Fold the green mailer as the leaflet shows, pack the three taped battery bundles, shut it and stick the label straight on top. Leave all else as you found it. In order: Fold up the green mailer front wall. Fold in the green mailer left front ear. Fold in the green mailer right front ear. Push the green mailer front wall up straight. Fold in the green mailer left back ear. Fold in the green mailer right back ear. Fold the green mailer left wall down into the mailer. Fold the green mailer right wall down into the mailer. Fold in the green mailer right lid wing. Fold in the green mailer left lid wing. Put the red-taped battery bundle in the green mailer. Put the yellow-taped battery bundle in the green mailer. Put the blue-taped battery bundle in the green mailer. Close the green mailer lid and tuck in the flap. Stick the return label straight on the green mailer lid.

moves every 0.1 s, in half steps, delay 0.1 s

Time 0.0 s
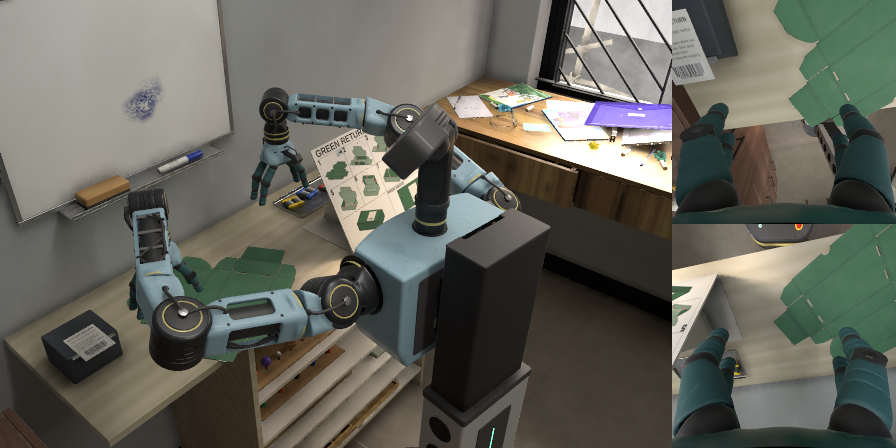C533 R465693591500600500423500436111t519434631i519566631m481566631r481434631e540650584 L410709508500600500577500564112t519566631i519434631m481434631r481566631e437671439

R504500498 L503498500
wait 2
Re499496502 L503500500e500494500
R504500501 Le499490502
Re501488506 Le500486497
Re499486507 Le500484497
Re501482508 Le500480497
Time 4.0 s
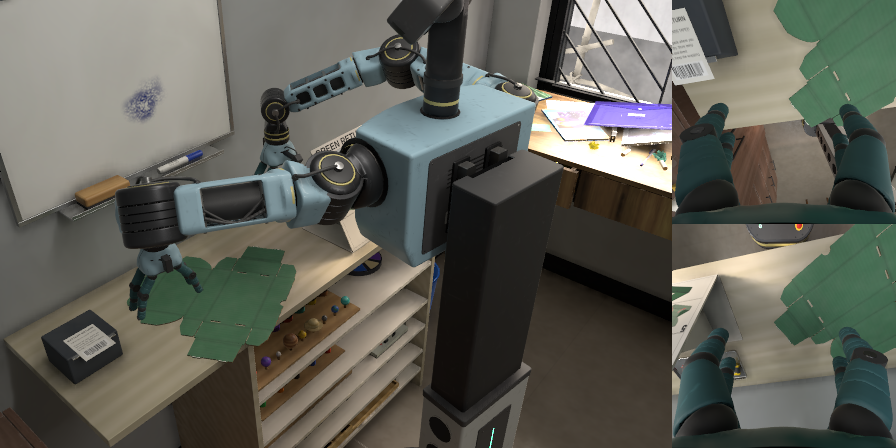C533 R465693591500600500423500436111t519434631i519566631m481566631r481434631e538613592 L410709508500600500577500564112t519566631i519434631m481434631r481566631e433618444

hold
B501502501
B503509507
B506522517
B510534527
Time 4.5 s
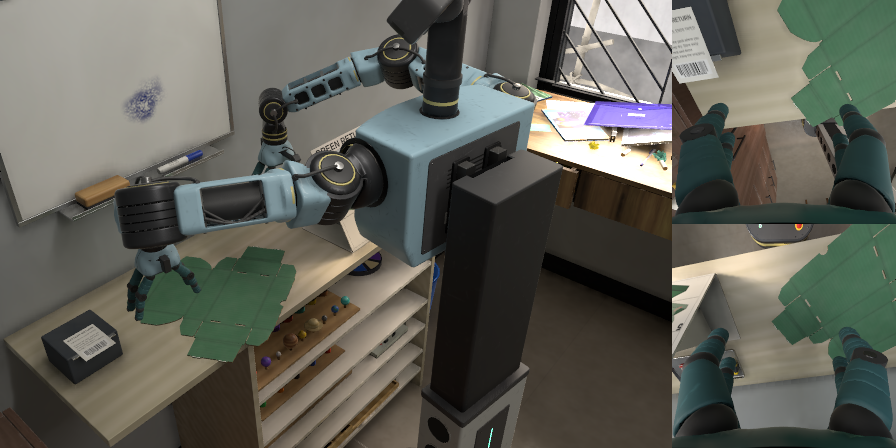C533 R462693590500600500424500435111t519434631i519566631m481566631r481434631e536613592 L408709506500600500576500565112t519566631i519434631m481434631r481566631e432618443

B513543533
B514547535
B513546534
B511538529
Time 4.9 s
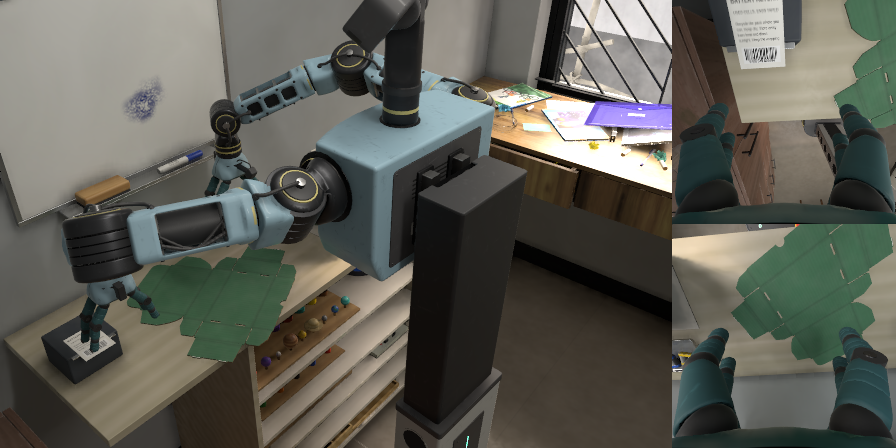C533 R435693572501600500431500428111t519434631i519566631m481566631r481434631e511613582 L389710483501600500569500572112t519566631i519434631m481434631r481566631e422618425

B507527521
B503513511
hold
hold
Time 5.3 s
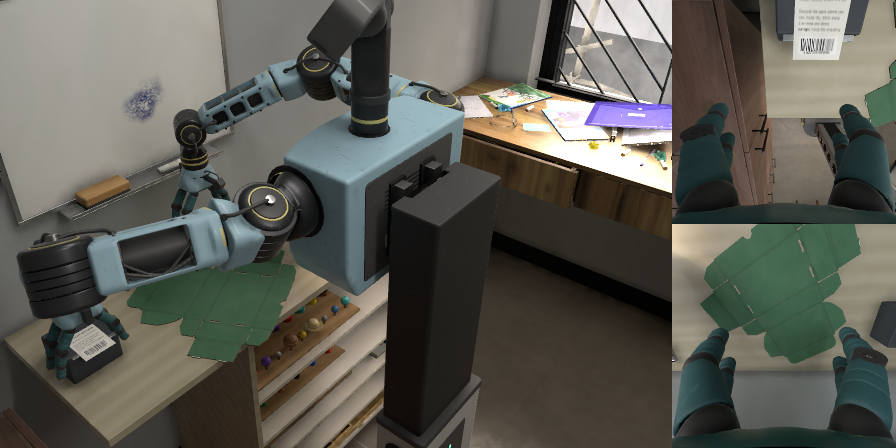C533 R422693561500600500434501424111t519434631i519566631m481566631r481434631e495612575 L381710470500600500566499576112t519566631i519434631m481434631r481566631e415618411

hold
hold
hold
hold
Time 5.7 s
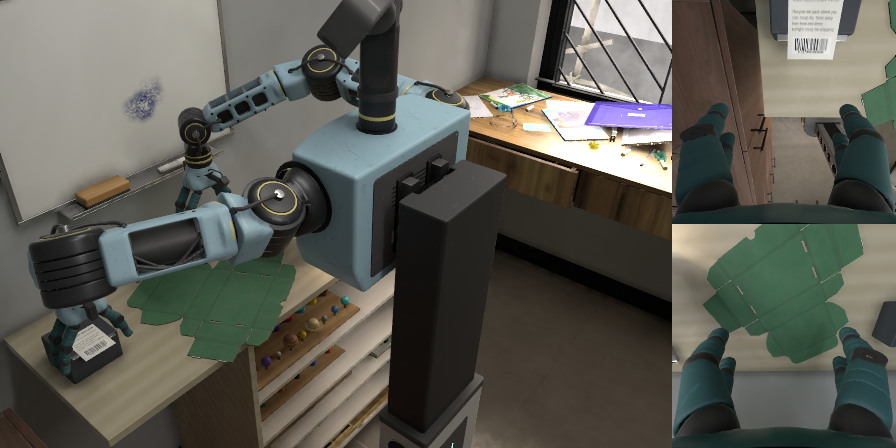C533 R423693562500600500434500425111t519434631i519566631m481566631r481434631e495613575 L382709471500600500566500575112t519566631i519434631m481434631r481566631e416618412

hold
hold
hold
hold
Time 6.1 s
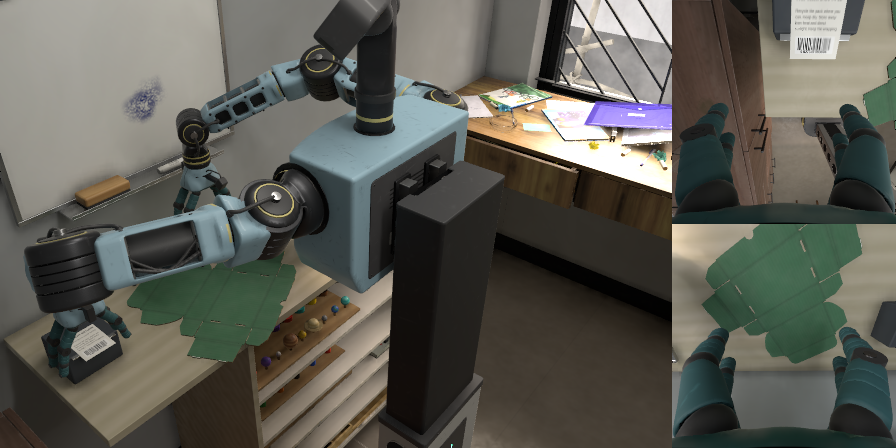C533 R423693562500600500434500425111t519434631i519566631m481566631r481434631e495613575 L382709471500600500566500575112t519566631i519434631m481434631r481566631e416618412

hold
hold
L502498501500502503500
L498500509502508507500
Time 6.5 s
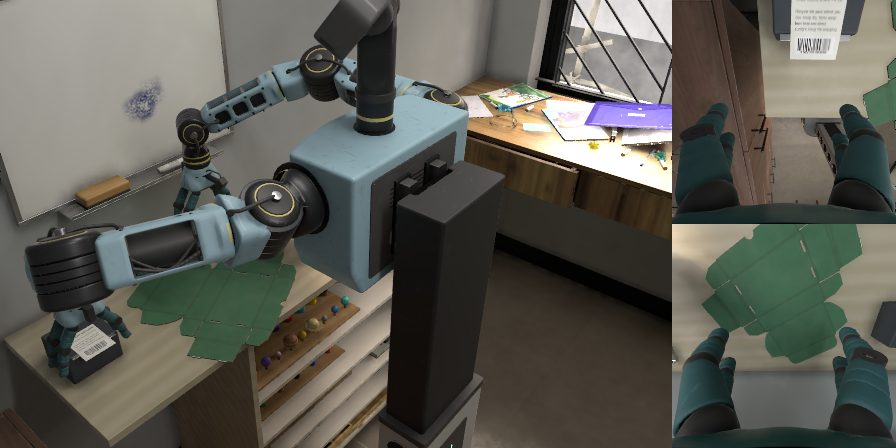C533 R423693562500600500434500425111t519434631i519566631m481566631r481434631e495613575 L382709471500600500566500575112t519566631i519434631m481434631r481566631e416618412

L488502521503518515500
L479506537505532525500
L471508557510548535500
L472508581514566543500
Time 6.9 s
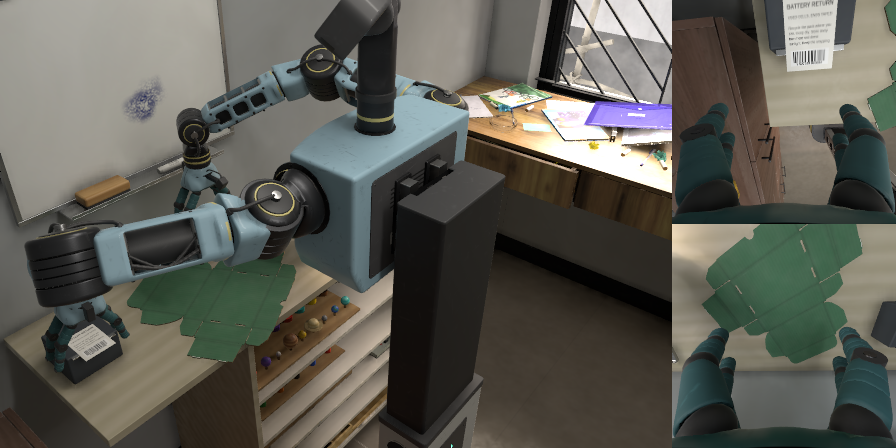C533 R423693562500600500434500425111t519434631i519566631m481566631r481434631e495613575 L379710475491600502574505567112t519566631i519434631m481434631r481566631e415618413

L484506607519584549500e478494545
L507500636525602552500e476492553
L545498665530622551500e477494556
L597496683537642549500e476500566
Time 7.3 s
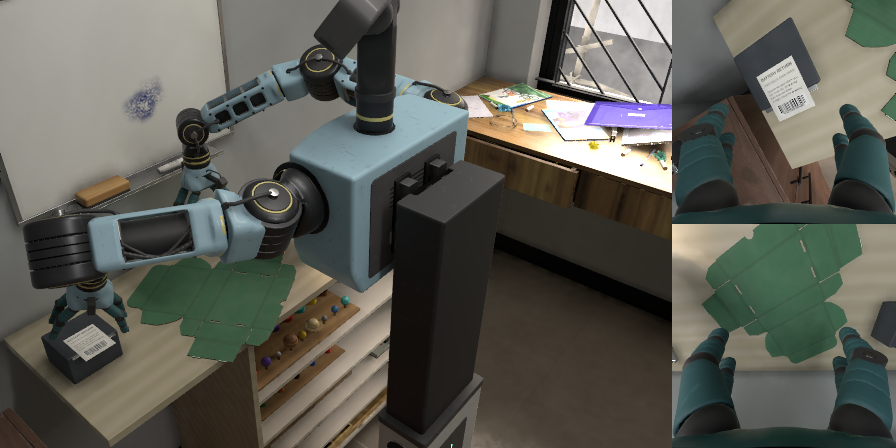C533 R423693562500600500434500425111t519434631i519566631m481566631r481434631e495613575 L375711493471593521593523528112t519566631i519434631m481434631r481566631e411617420

L663496688542662543500e477504572
L740496669547680534500e478508576
L781480641552686525500
L781452607556678518500
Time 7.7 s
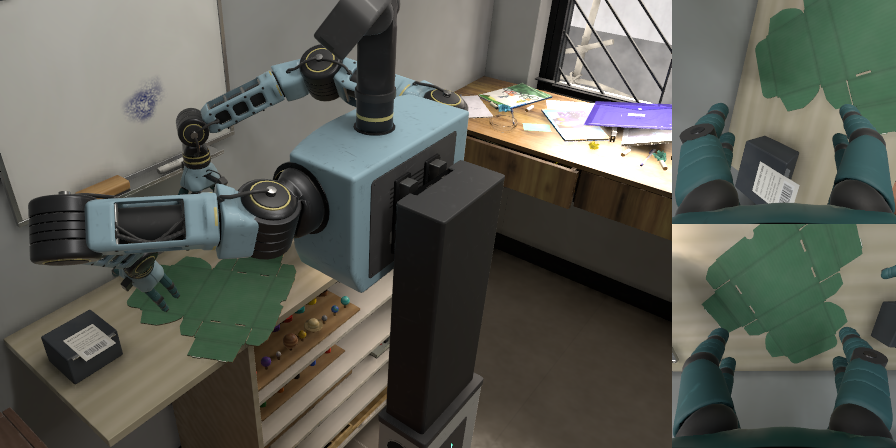C533 R423693562500600500434500425111t519434631i519566631m481566631r481434631e495613575 L402711524489578562575547454112t519566631i519434631m481434631r481566631e407616431

L759432565555668512500e490510559
L733434515546664510500e494514555
L706460459533666514500e495516550
L667492410515666523500e496520549
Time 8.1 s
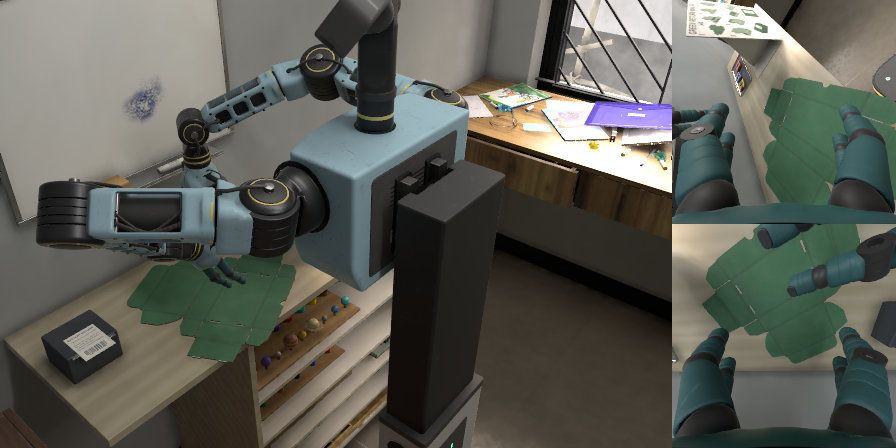C533 R423693562500600500434500425111t519434631i519566631m481566631r481434631e495613575 L445701535548560564509570429112t519566631i519434631m481434631r481566631e406617442

L611518379502660535500e499522554
L551542368490650549500e501520555
L489554376482636563500e502518557
L437554401480622574500e502518554
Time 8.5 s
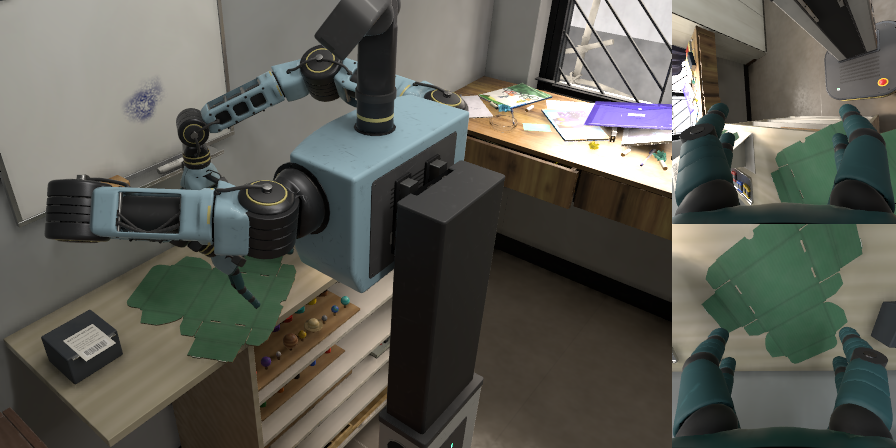C533 R423693562500600500434500425111t519434631i519566631m481566631r481434631e495613575 L463704515569571510439565455112t519566631i519434631m481434631r481566631e405620449

L396544431479606584500e503518552
L370526465483588590500e505514551
L360506496486572592500e506512549
Re500506500 L365488518491556589500e508512543
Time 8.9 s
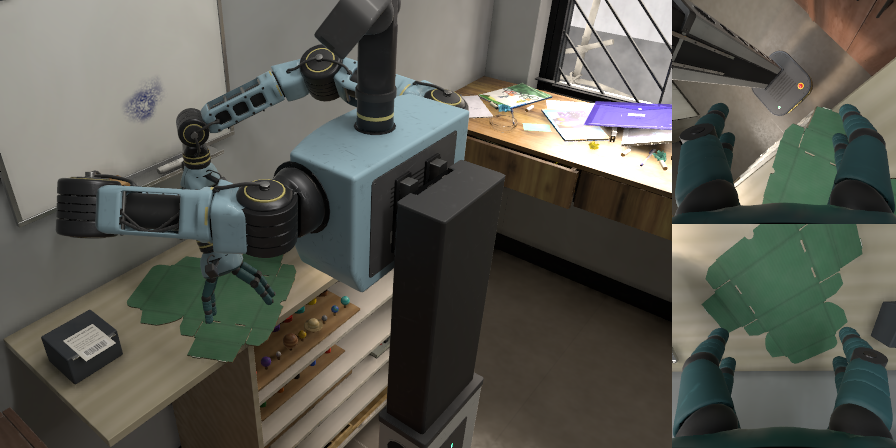C533 R423693562500600500434500425111t519434631i519566631m481566631r481434631e495613575 L446712503525592471403526498112t519566631i519434631m481434631r481566631e406623456

Re498504499 L377472532495544584500e506512539
L395462538500532575500e507510532
L414458538503524565500e507510526
L435460534505516554500e506510524
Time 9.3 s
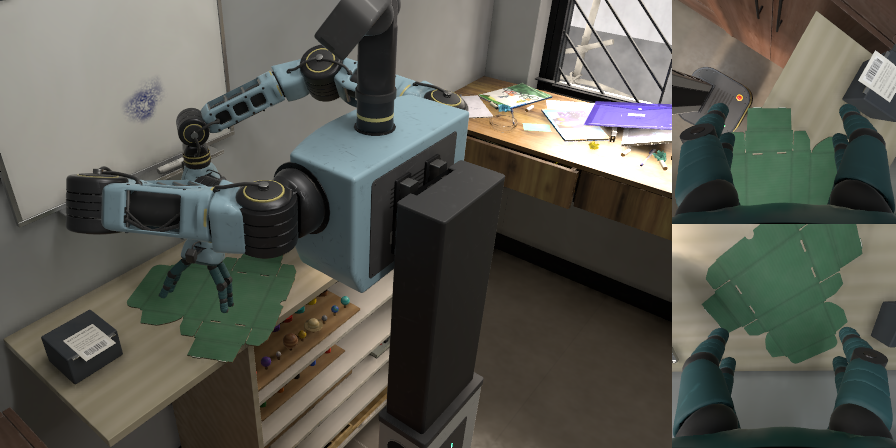C533 R423693562500600500434500425111t519434631i519566631m481566631r481434631e495613575 L425708507476592468404482522112t519566631i519434631m481434631r481566631e407625462

L454466527505510541500e504506517
L473476517504506527500e504504514
Le502502507
hold
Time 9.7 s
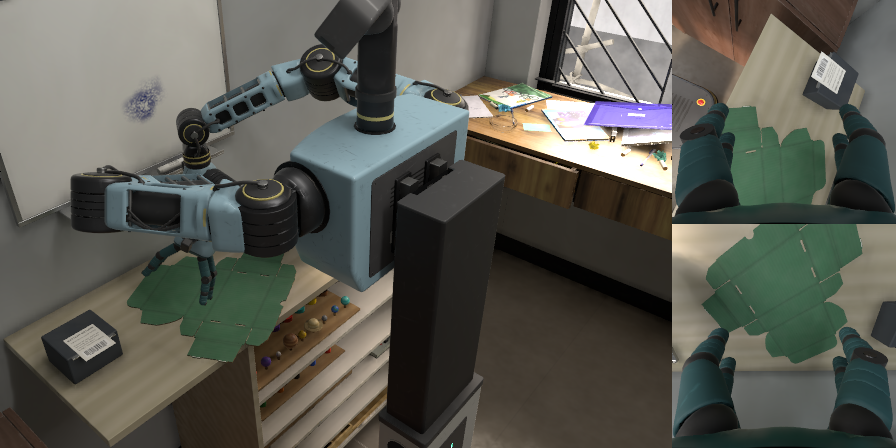C533 R423693562500600500434500425111t519434631i519566631m481566631r481434631e495613575 L416703511455585472411462526112t519566631i519434631m481434631r481566631e407626465

hold
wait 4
L506498499
hold
hold
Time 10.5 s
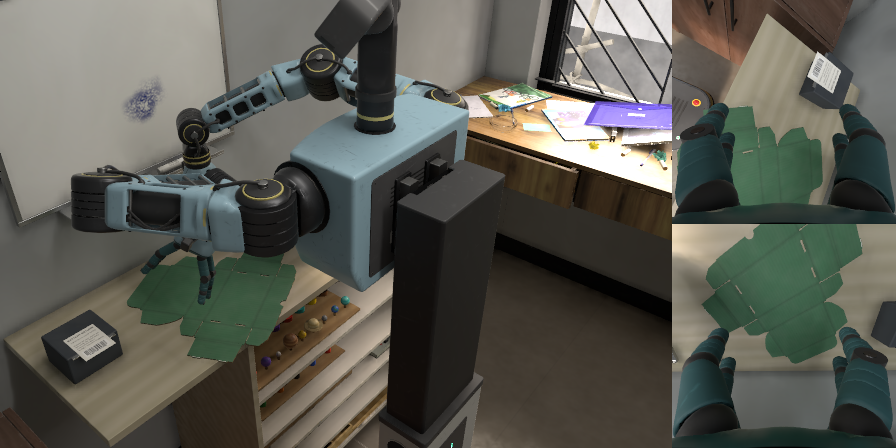C533 R423693562500600500434500425111t519434631i519566631m481566631r481434631e495613575 L416702512454584473412460527112t519566631i519434631m481434631r481566631e407626465

L503498500
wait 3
Lt500506498i500494498m500494498r500506498
Lt500515492i500485492m500485492r500516492
Lt500523486i500476486m500476486r500524486
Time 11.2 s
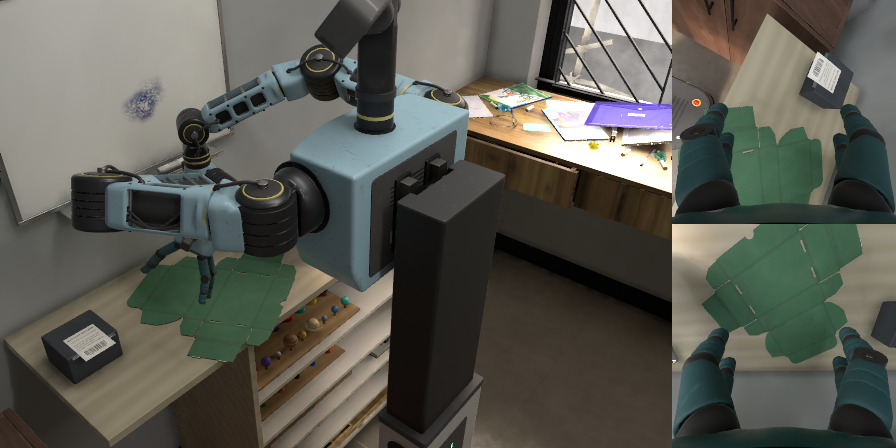C533 R423693562500600500434500425111t519434631i519566631m481566631r481434631e495613575 L416702512454584473412460527112t519569630i519432630m481432630r481568630e407626465

Lt500523484i500476484m500476484r500523484
Li500483487r500516487
hold
hold
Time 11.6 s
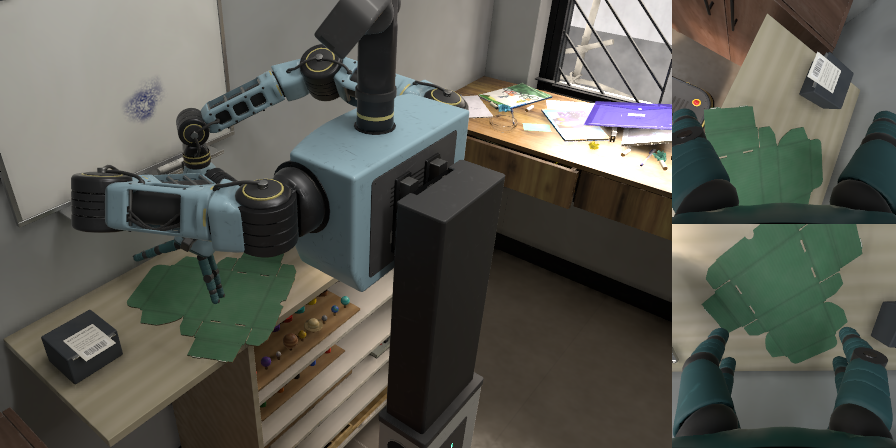C533 R423693562500600500434500425111t519434631i519566631m481566631r481434631e495613575 L416702512454584473412460527112t519593614i519408615m481408615r481592615e407626465

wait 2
Rt500494497i500506497m500506497r500494497
Rt500484492i500516492m500516492r500484492
Rt500476486i500524486m500524486r500476486
Rt500477484i500524484m500524484r500476484
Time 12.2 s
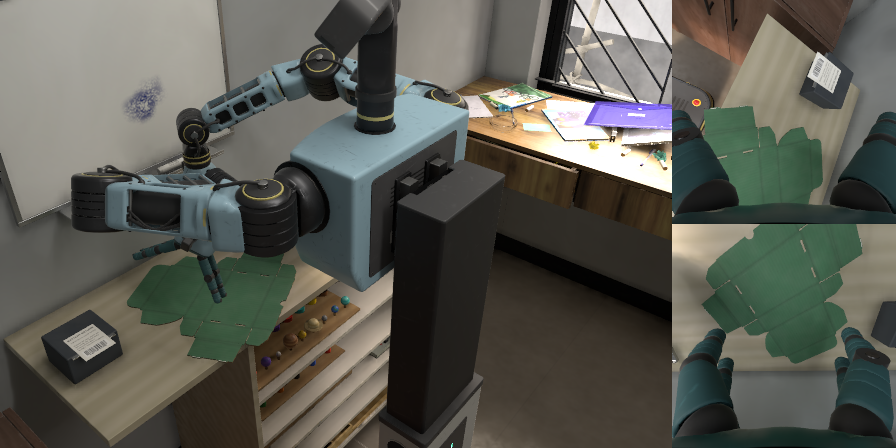C533 R423693562500600500434500425111t519429629i519570629m481570629r481430629e495613575 L416702512454584473412460527112t519594613i519406613m481406613r481594613e407626465

hold
hold
hold
hold
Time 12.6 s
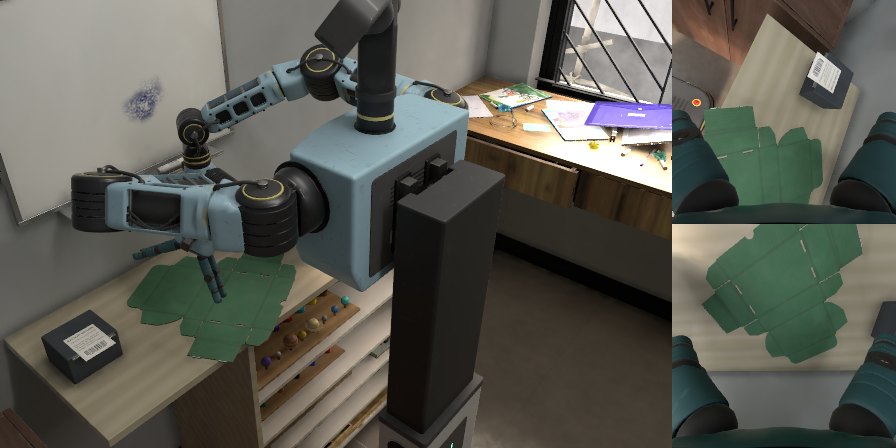C533 R423693562500600500434500425111t519406613i519593614m481593614r481407614e495613575 L416702512454584473412460527112t519594613i519406613m481406613r481594613e407626465

R504504511504486498500t500508506i500493505m500493505r500507505 L490518502t500492505i500508505m500508505r500492505
R506510521508472496500t500513509i500487508m500487508r500513508 L478540505t500487508i500513508m500513508r500487508
R507514529512460495500t500513508 L469558506
R507516532515456494500t500512508i500490506m500490506r500510506 L465562507t500488508i500512507m500511507r500489507
